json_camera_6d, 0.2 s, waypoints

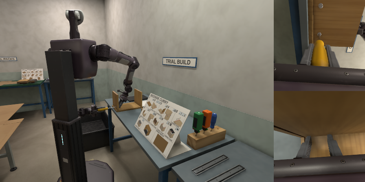R -190 161 1468, -48 87 -1, -41 -22 89, 36. L -332 182 1408, 91 -12 40, 0 -96 -29, 27. Base. Camera 556, 0 -97 -24
{"right": {"position": [-0.190, 0.161, 1.468], "rotation": [-0.773, -0.433, -0.464, -0.410, -0.217, 0.886], "gripper": 0.036}, "left": {"position": [-0.332, 0.182, 1.408], "rotation": [-0.414, -0.262, 0.872, 0.003, -0.958, -0.287], "gripper": 0.027}, "base": [0.000, 0.000, 0.000]}

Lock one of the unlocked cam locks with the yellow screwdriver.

{"right": {"position": [-0.192, 0.161, 1.467], "rotation": [-0.769, -0.439, -0.464, -0.410, -0.217, 0.886], "gripper": 0.036}, "left": {"position": [-0.329, 0.181, 1.409], "rotation": [-0.400, -0.511, 0.761, 0.126, -0.853, -0.507], "gripper": 0.000}, "base": [0.000, 0.000, 0.000]}
